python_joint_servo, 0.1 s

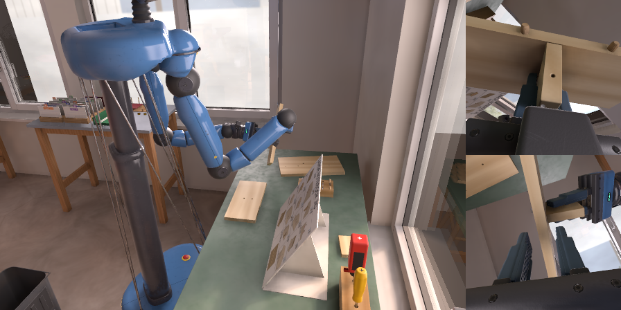R joints 10 10 115 54 -100 -38, 527 -109 1035, 32 76 -57, -83 52 22, 34. L joints -11 -5 98 90 -41 39, 533 -25 979, 61 -79 4, 46 39 80, 19. Torso joints 695. Base. Camera -265 -1304 1648, 38 81 -46, 89 -45 -6
right.servo_j([0.166, 0.175, 2.013, 0.950, -1.742, -0.663])
right.gripper.move(0.034)
left.servo_j([-0.199, -0.091, 1.707, 1.578, -0.714, 0.673])
left.gripper.move(0.019)
torso.move(0.695)
base.move(0.000, 0.000, 0.000)

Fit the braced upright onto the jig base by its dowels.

right.servo_j([0.125, 0.167, 1.981, 0.925, -1.687, -0.675])
left.servo_j([-0.199, -0.091, 1.707, 1.585, -0.714, 0.666])
left.gripper.move(0.000)
